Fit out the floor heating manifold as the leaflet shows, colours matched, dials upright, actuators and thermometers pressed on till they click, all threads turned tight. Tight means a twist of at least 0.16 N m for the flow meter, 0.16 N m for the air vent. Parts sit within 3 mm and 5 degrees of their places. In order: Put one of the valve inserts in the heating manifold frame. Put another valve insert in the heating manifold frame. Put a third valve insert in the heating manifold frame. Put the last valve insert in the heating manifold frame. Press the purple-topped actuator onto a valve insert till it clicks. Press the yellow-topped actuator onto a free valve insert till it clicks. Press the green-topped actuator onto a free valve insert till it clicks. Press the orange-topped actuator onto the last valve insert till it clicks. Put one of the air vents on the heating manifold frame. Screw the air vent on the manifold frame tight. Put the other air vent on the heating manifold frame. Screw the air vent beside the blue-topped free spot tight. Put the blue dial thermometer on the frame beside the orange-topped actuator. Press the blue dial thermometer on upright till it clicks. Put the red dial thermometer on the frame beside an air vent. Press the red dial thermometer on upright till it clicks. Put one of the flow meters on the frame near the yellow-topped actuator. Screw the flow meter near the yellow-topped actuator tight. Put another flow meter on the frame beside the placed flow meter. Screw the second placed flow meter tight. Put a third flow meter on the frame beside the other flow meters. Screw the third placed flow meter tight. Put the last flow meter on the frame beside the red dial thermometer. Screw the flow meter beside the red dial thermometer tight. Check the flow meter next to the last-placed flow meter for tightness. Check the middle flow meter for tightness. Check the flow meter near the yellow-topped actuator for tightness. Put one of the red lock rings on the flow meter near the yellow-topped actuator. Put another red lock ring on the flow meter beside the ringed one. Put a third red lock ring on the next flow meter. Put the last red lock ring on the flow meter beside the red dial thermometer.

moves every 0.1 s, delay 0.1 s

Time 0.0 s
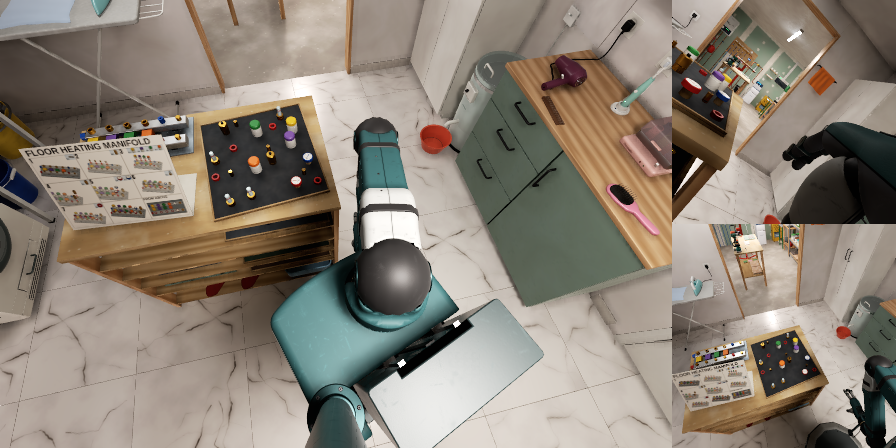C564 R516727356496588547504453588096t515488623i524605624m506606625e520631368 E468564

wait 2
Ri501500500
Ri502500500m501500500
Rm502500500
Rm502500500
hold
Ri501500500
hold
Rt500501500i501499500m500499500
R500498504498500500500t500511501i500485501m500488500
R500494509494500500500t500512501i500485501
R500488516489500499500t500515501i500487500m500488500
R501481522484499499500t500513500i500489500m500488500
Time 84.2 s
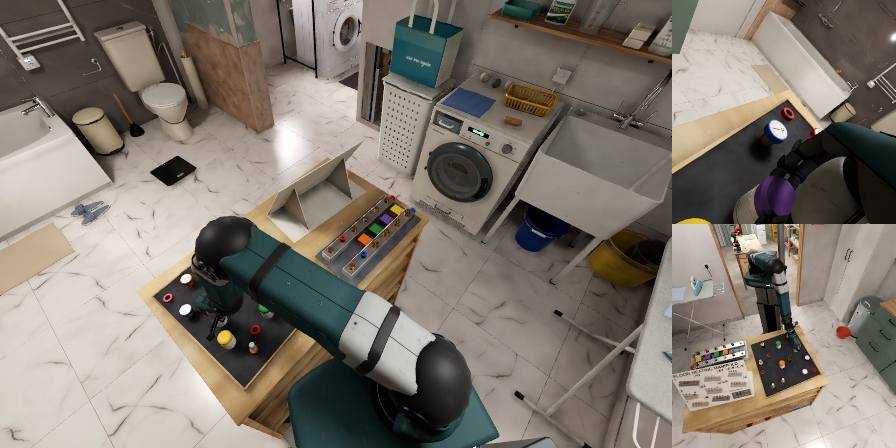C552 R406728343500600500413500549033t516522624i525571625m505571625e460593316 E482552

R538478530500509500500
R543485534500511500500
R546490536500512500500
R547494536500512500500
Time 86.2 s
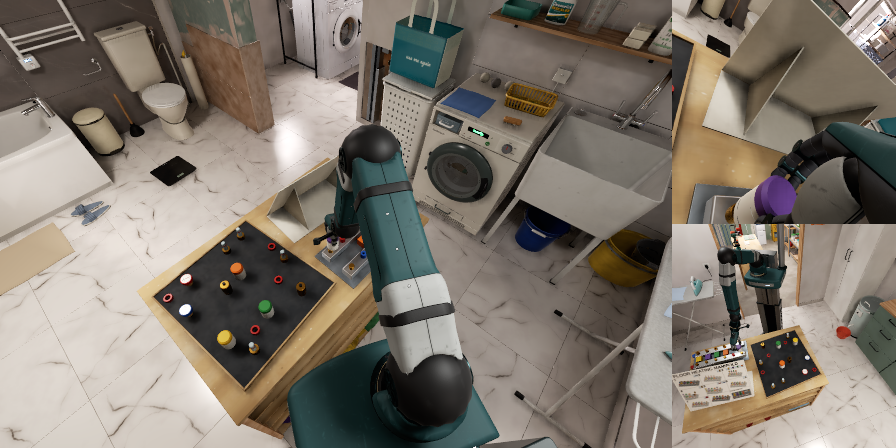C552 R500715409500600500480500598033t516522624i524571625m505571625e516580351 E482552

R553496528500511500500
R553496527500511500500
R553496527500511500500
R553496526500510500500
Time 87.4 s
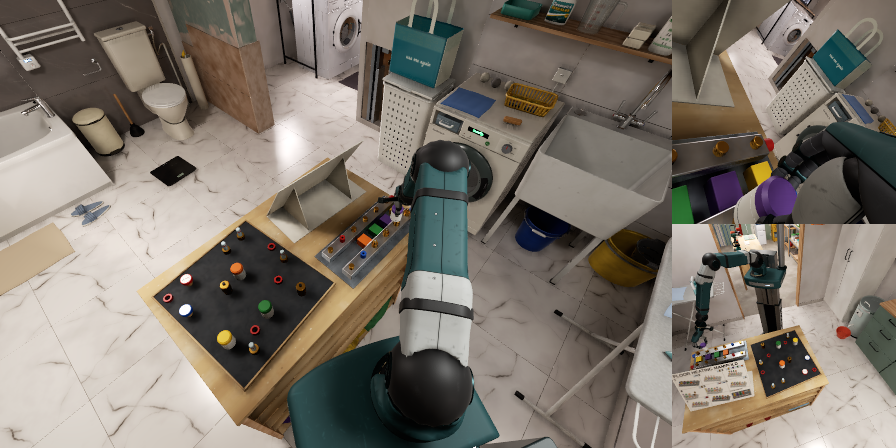C552 R557713439500600500518500598033t515522624i524571625m505571625e546592356 E482552

hold
hold
hold
R500501501
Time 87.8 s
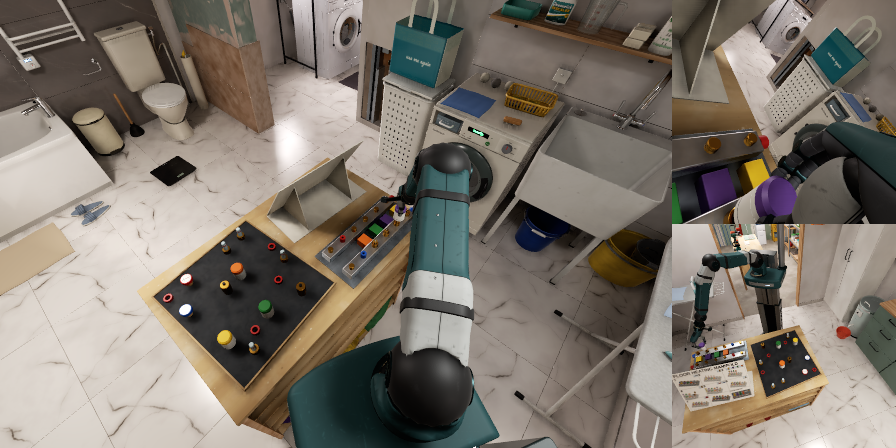C552 R558713440500600500518500598033t515522624i524571625m505571625e547592356 E482552

R499503501
R498505501
R499505500
R500505500
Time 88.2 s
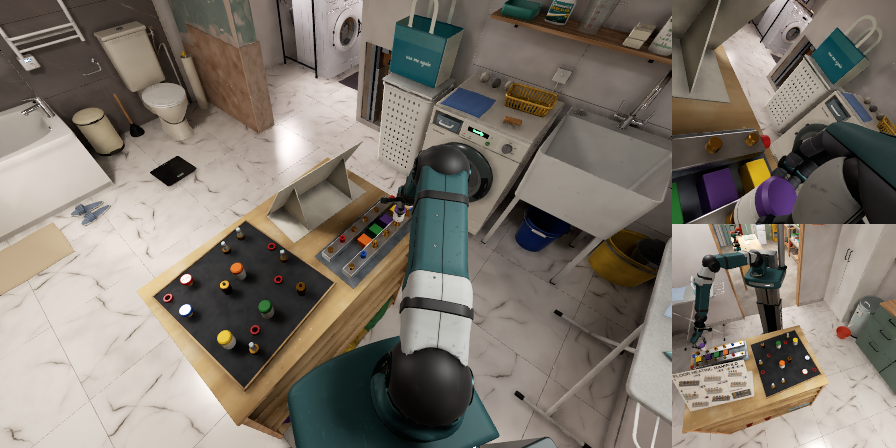C552 R558715440500600500518500598033t515522624i524571625m505571625e546594357 E482552

R500506500
R500506500
R500506499
R500505500
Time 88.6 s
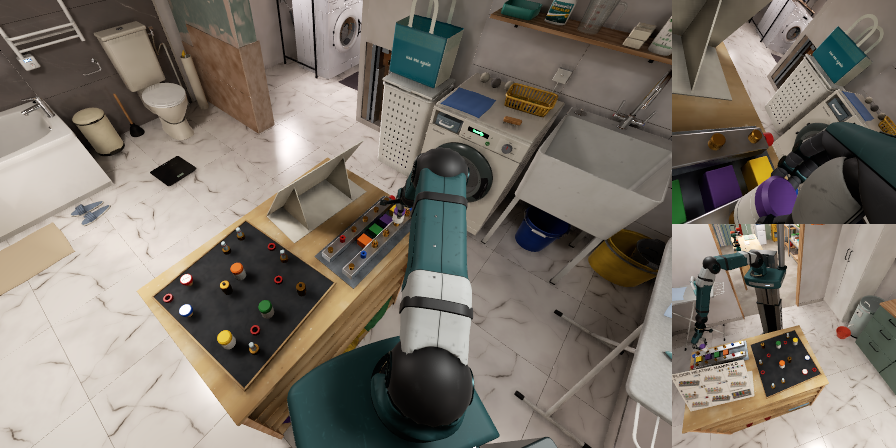C552 R558718440500600500518500598033t515522624i524571625m505571625e547596357 E482552

R500505500
R500506500
R500506500
R500505500
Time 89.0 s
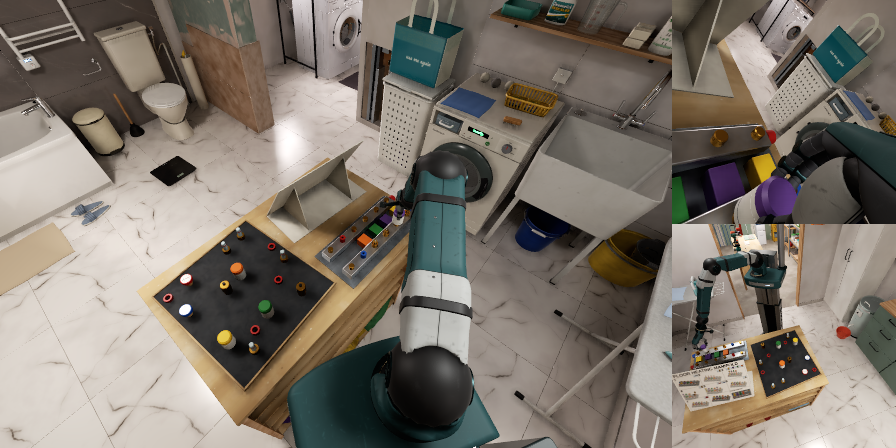C552 R558720440500600500518500598033t515522624i524571625m505571625e547598358 E482552

R500505499
R500506499
R500506499
R500506500
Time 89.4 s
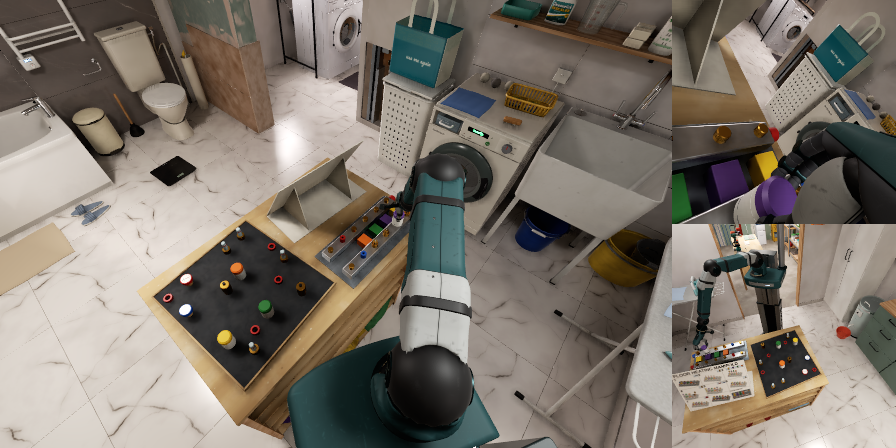C552 R558723440500600500518500598033t515522624i524571625m505571625e547600358 E482552

R501506500
R501505500
R500505499
R500506499
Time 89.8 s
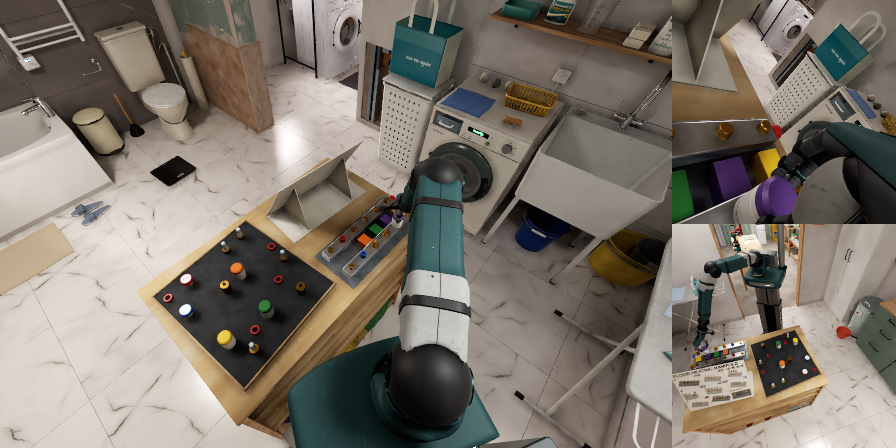C552 R558725440500600500518500598033t515522624i524571625m505571625e547602358 E482552

R500508499
R500510499
R500513499
R500515499t505538485
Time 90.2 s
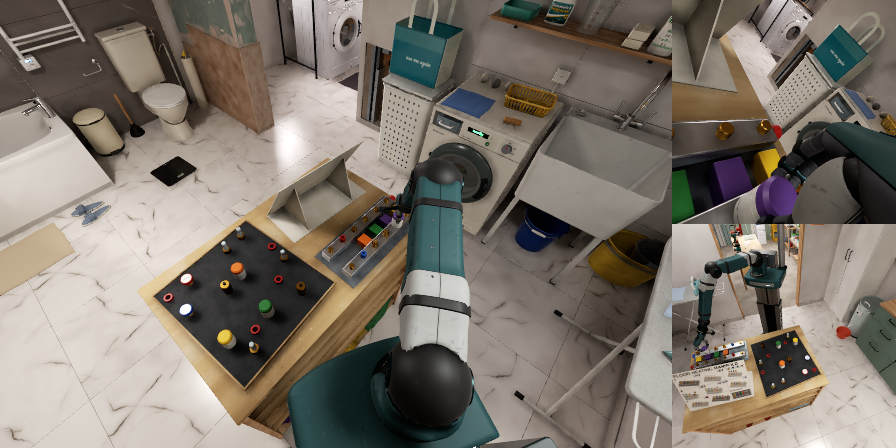C551 R558725441500600501518499598033t515522624i524570625m505571625e547603359 E482552

hold
R500501500
hold
R500502501500500500500
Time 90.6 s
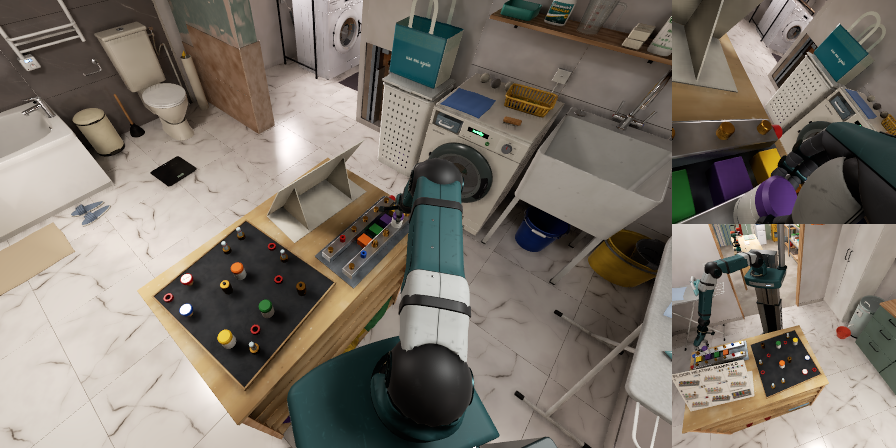C552 R558725440500600500518500598033t515521624i524570625m505570625e547602358 E482552

hold
R501502500
hold
R500500501
hold
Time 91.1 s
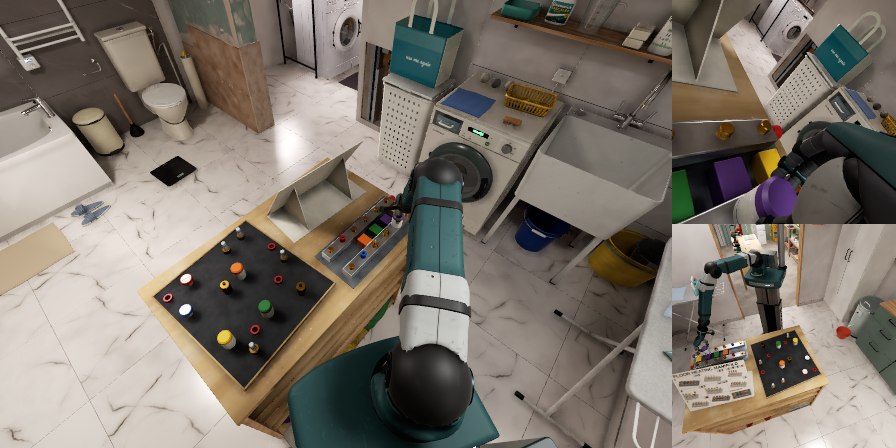C552 R558725440500600500518500598033t515521624i524570625m505570625e547602358 E482552

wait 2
Rt502525493i499489497m500489496
Rt500504500i500498500m500498500
Rt500498500i500502500m500502500
Rt500497500i500504500m500504500
R500501500t500493499i500508500m500508500
Rt501490499i500512500m501512500
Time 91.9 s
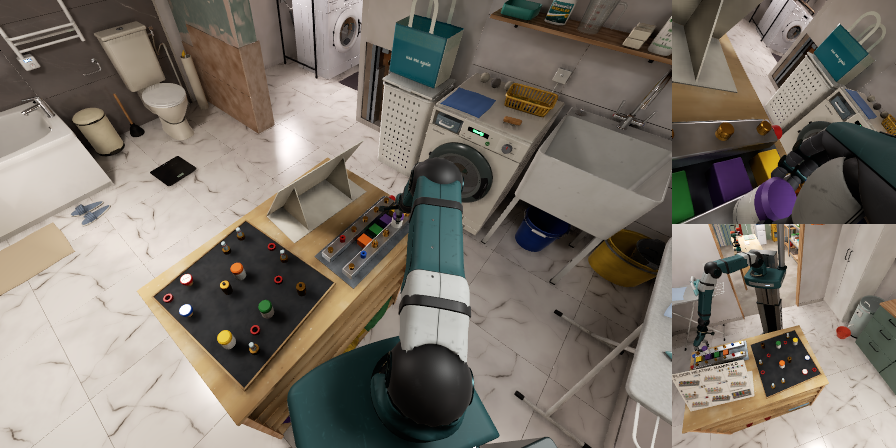C552 R558725440500600500518500598042t515517624i524574625m505574625e547602358 E482552

Rt501492500i500508500m501508500
Rt500497500
Rt500501501m501500500
hold
R500495499
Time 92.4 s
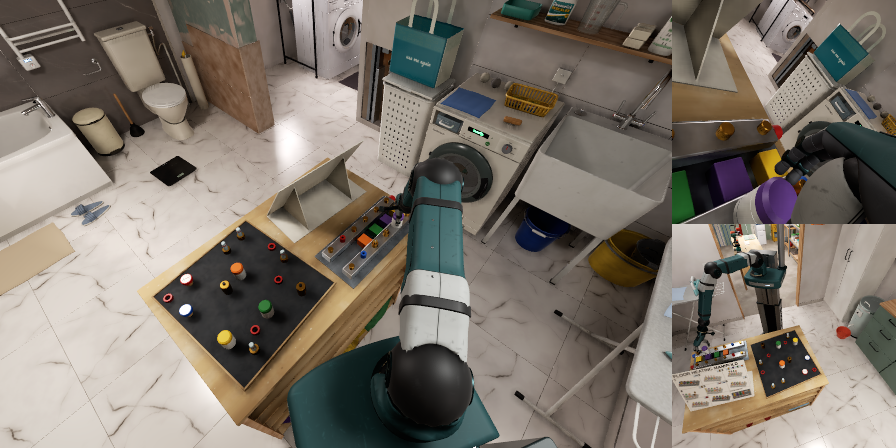C552 R558725440500600500518500598056t515511624i524582625m506582625e547602358 E482552

R500484498
R494477494500499500500
R482478485500497500500
R468485475499495500500
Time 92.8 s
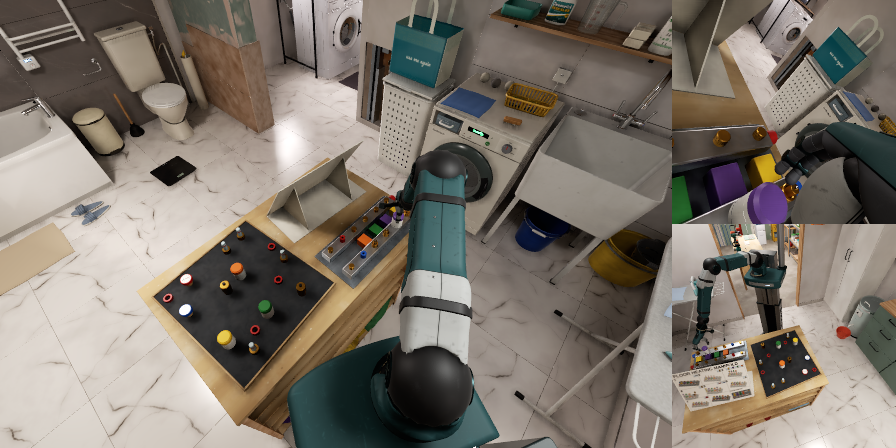C552 R553717436500600501515499599055t515512625i524582625m507582625e545594357 E482552

R459492468499494500500
R455497465500493500500
R453501464500492500500
R452503464499492500500
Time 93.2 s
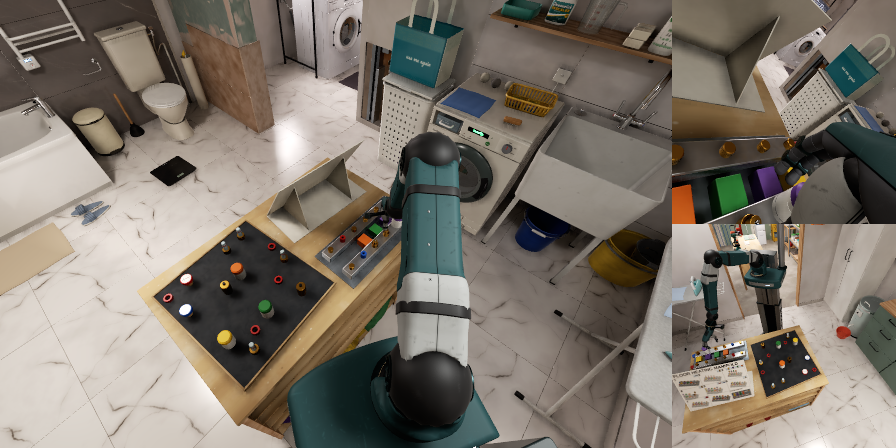C552 R538716423500600501506499600055t515512625i524582625m507582625e537584355 E482552

R452503464499491500500
R452503465499491500500
R452503465500490500500
R451504464500490500500
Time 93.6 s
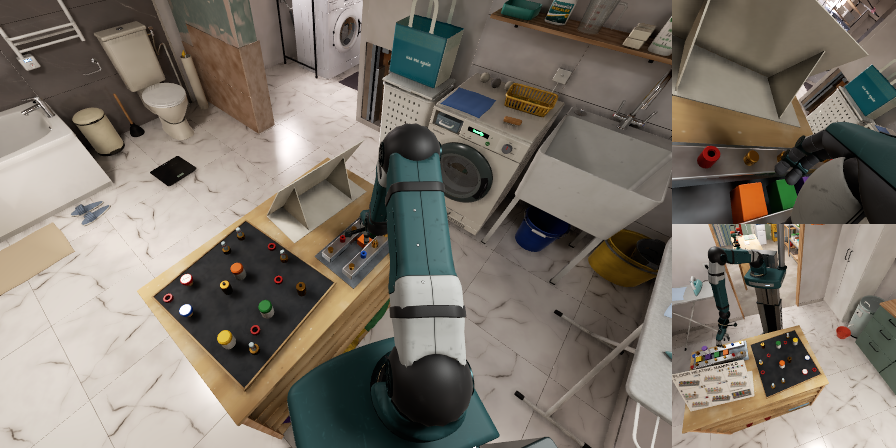C552 R519717408500600501493499600055t515512625i524582625m507582625e527580353 E482552

R451504464499489500500
R452503464499489500500
R452503464500488500500
R451504463500488501500
